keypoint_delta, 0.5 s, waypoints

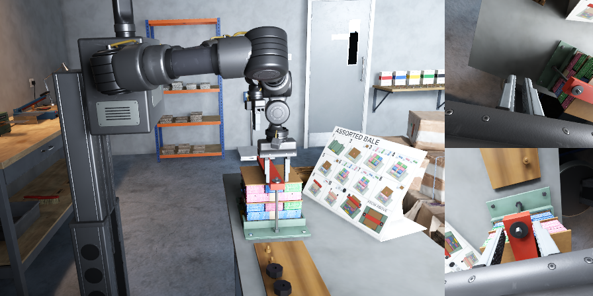R 154 391 1045, 0 100 0, -100 0 -5, 47. L 131 322 1463, 1 100 0, 23 -1 -97, 13. Base. Camera 583, -1 27 96, 100 3 0

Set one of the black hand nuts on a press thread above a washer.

R497491485507500499493500502 L500500500 B500500500
